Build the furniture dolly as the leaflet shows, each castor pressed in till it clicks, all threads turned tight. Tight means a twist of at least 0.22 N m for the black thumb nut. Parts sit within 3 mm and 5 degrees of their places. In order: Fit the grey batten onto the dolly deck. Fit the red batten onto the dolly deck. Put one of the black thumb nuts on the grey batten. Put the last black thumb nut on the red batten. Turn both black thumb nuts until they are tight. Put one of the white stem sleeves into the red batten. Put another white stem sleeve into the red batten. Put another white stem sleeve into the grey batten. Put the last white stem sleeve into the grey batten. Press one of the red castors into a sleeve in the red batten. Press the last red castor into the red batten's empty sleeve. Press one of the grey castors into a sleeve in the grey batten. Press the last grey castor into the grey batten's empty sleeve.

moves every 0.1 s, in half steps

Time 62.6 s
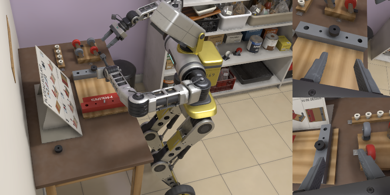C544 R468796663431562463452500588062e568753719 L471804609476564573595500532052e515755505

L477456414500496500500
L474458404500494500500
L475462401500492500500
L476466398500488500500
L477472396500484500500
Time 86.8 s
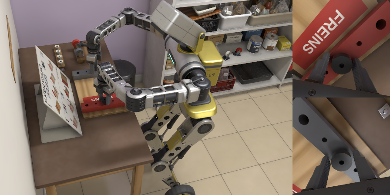C544 R455821634500600500510500599045e499765691 L475821572500600500583500444044e513755512

R500500500500390500500 L500498500500392500500
R500500500498392501500 L500500500500390500500
R500500500498392501500e502494504 L500500500500390500500
R500500500500392500500 L500500500501392502500
R498500501501392502500 L500500500501392502500
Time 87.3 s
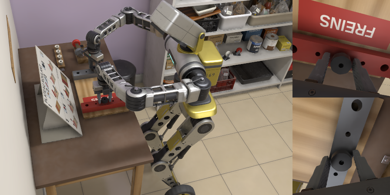C544 R455821634500600500421500562045e499764691 L475821572500600500592500540044e513754512

R500500500500392500500 L500500500500392500500
R500500500500392500500 L500500500500392500500e498490505
R500500500500392500500e501494502 L500500500500392500500
R500500500500392500500 L500500500500392500500
R500498500500390500500 L500500500500392500500
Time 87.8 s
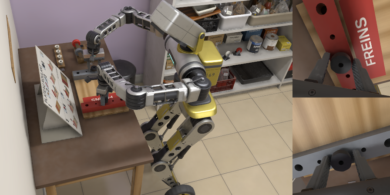C544 R455821634500600500406500467045e499763691 L475821572500600500516500599044e513752512

R500502500500390500500 L500502500500392500500
R500500500500392500500 L500500500500390500500
R500500500500392500500 L500500500500390500500
R500500500500392500500 L500500500500392500500
R500500500500392500500e497490499 L500500500500392500500
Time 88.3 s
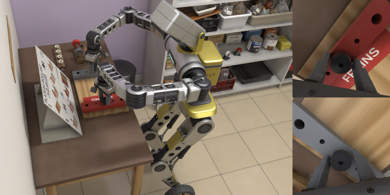C544 R455821634500600500478500402045e499763691 L475821572500600500425500566044e513751512

R500500500500392500500 L500500500500392500500e502492499
R500498500500398500500 L500498500500400500500
R500500500500436500500 L500498500500436500500
hold
R500500500500496500500
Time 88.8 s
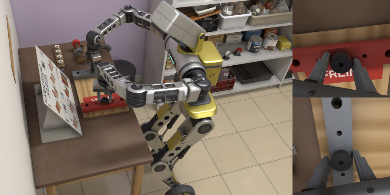C544 R455821634500600500545500411045e499761691 L475821572500600500400500503044e513750513

R500500500500500500460 L500500500500500500460
R500500500500500500460 L500500500500500500460
R500500500500500500465 L500500500500500500460
L500500500500500500490
R500500500500508500500 L500500500500508500490
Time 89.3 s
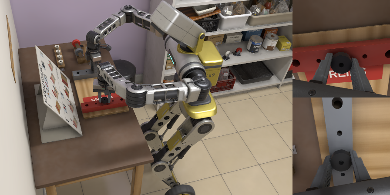C544 R455821634500600500545500411035e499761691 L475821572500600500400500503035e513750513

R500500500500546500500 L500500500500546500490
R500500500500586500500 L500500500500584500500
R500500500500604500500 L500500500500604500500
R500500500500608500500 L500500500500608500500
R500500500500608500500 L500500500500608500500
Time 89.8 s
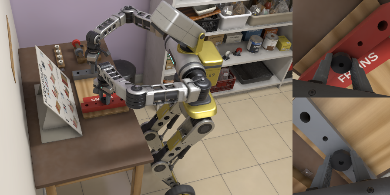C544 R455821634500600500475500403035e499762691 L475821572500600500427500568035e513751512

R500500500500608500500 L498500501500608500500
R500500500500608500500 L498500501500610500500
R500500500500608500500 L498500501500610500500
R500500500500610500500 L498500501500608500500
R499500498500610500500e501496502 L498500501500608500500
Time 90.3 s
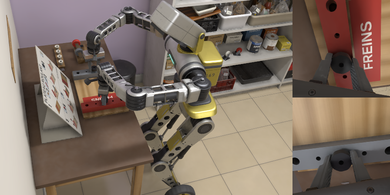C544 R455821634500600500408500460035e499764691 L475821572500600500509500600035e513753512

R499500498500608500500 L498500501500608500500
R499500498500608500500 L498500501500608500500
R500500500500608500500 L499500503500608500500
R500500500500608500500 L499500503500610500500e498496505
R499500498500610500500 L499500503500610500500
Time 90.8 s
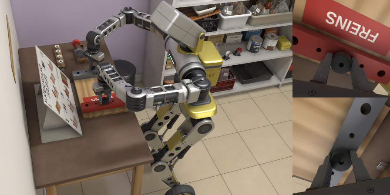C544 R455821634500600500423500564035e499764691 L475821572500600500593500537035e513754512

R499500498498610501500e500498500 L499500503500608500500
R499500498498608501500 L499500503500608500500
R499500498500608500500 L499500503500610500500
R499500498500608500500 L499500503500610500500
R500500500498608501500 L501500502500608500500
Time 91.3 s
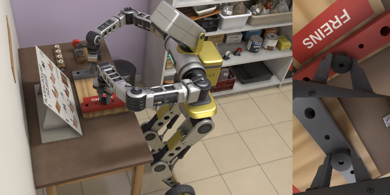C544 R455821634500600500513500599035e499764691 L475821572500600500581500441035e513754512

R500500500498610501500 L501500502500608500500
R500500500500610500500 L501500502500610500500
R500500500500608500500 L501500502500610500500
R500500500498608501500e501496502 L501500502500608500500
R500500500500608500500 L501500502500608500500
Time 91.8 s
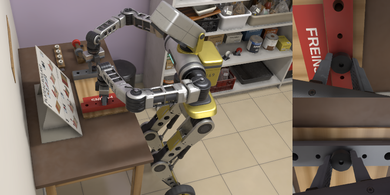C544 R455821634500600500591500542035e500765691 L475821572500600500493500400035e513755511

R500500500500602500500 L501500502500602500500
R500500500500564500500 L500500500500564500500
R500500500500524500500 L500500500500524500500
hold
hold
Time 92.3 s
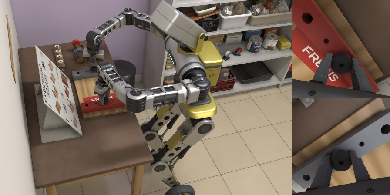C544 R455821634500600500600500494035e500766691 L475821572500600500447500415035e513756511

R500500500500500500510 L500500500500500500510
L500500500500500500509
hold
hold
R500500500500492500500 L500500500500492500500
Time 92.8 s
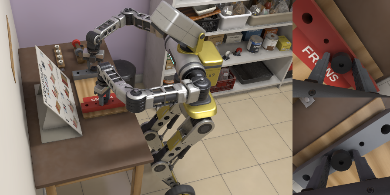C544 R455821634500600500600500494045e500766691 L475821572500600500447500415044e513756511

R500500500500454500500 L500500500500454500500
R500500500500416500500 L500500500500414500500
R500500500500396500500 L500500500500396500500
R500500500500392500500 L500500500500392500500e499492503
R500500500500392500500 L500500500500392500500
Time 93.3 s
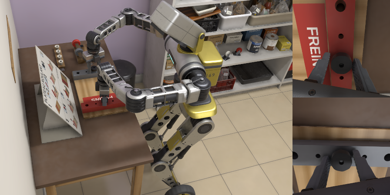C544 R455821634500600500584500553045e499765691 L475821572500600500507500400044e513755512

R500500500498392501500 L500500500500392500500
R500500500498390501500 L500500500500392500500
R500500500500392500500e501494502 L500500500500392500500
R500500500501392502500 L500500500500390500500
R500500500501392502500 L500500500500390500500
